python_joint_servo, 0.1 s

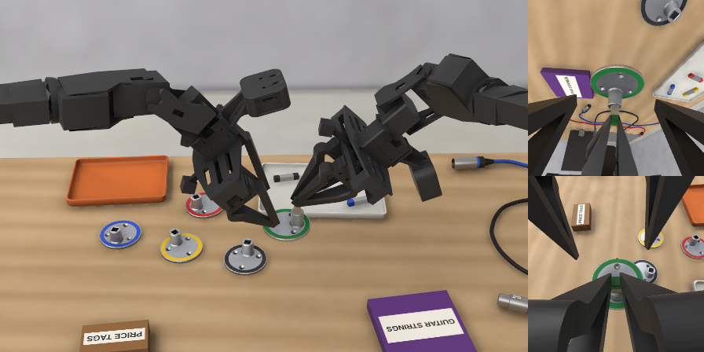R joints 30 18 92 48 66 86, 394 -114 145, -19 68 -71, 96 26 -1, 7. L joints 57 33 65 10 46 -18, 380 -74 148, 21 -57 -79, 94 34 1, 66. Camera -284 -191 685, 79 14 -60, 18 -98 0
right.servo_j([0.528, 0.320, 1.605, 0.845, 1.146, 1.498])
right.gripper.move(0.007)
left.servo_j([0.997, 0.571, 1.130, 0.182, 0.805, -0.309])
left.gripper.move(0.066)

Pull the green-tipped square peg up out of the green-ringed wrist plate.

right.servo_j([0.531, 0.315, 1.598, 0.841, 1.155, 1.508])
right.gripper.move(0.002)
left.servo_j([0.997, 0.573, 1.130, 0.182, 0.800, -0.309])
